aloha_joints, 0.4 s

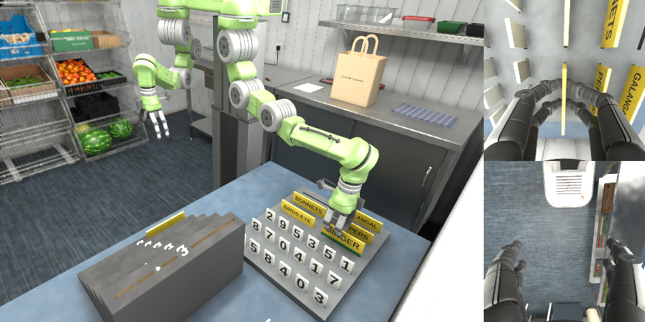R joints -32 -57 94 81 105 165 47, 314 -48 162, 0 0 -100, 0 100 0, 126, tips 18 -74 147, 18 74 147, -18 74 147, -18 -74 147. L joints 81 24 46 27 41 -119 -39, 166 738 73, 0 0 -100, -100 -2 0, 0, tips 18 7 146, 18 -9 146, -18 -9 146, -18 8 146. Torso joints 768. Base. Camera 819 969 678, -61 -60 -52, -72 70 4
[1.415, 0.417, 0.804, 0.465, 0.710, -2.082, -0.686, 0.00, 0.018, 0.007, 0.146, 0.018, -0.009, 0.146, -0.018, -0.009, 0.146, -0.018, 0.008, 0.146, -0.564, -0.990, 1.639, 1.419, 1.831, 2.878, 0.824, 1.00, 0.018, -0.074, 0.147, 0.018, 0.074, 0.147, -0.018, 0.074, 0.147, -0.018, -0.074, 0.147, 0.768, 0.000, 0.000, 0.000]

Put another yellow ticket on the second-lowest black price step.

[1.416, 0.416, 0.855, 0.450, 0.741, -2.135, -0.656, 0.00, 0.018, -0.008, 0.137, 0.018, 0.015, 0.132, -0.018, 0.015, 0.132, -0.018, -0.016, 0.132, -0.564, -0.990, 1.639, 1.419, 1.831, 2.878, 0.824, 1.00, 0.018, -0.074, 0.147, 0.018, 0.074, 0.147, -0.018, 0.074, 0.147, -0.018, -0.074, 0.147, 0.768, 0.000, 0.000, 0.000]
